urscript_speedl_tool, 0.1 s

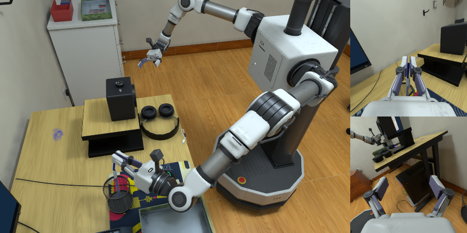R -146 789 1217, -31 7 -95, -90 30 31, 96. L -159 608 455, -85 -8 52, 49 23 84, 5. Camera 798, 1 69 72, 100 -1 0

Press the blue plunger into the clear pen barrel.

speedl(in_tool([0.000, 0.000, 0.000, 0.00, 0.00, 0.00]), a=5) # right
rq_move(0) # right
speedl(in_tool([-0.004, 0.000, -0.011, 0.00, 0.00, 0.00]), a=5) # left
rq_move(255) # left
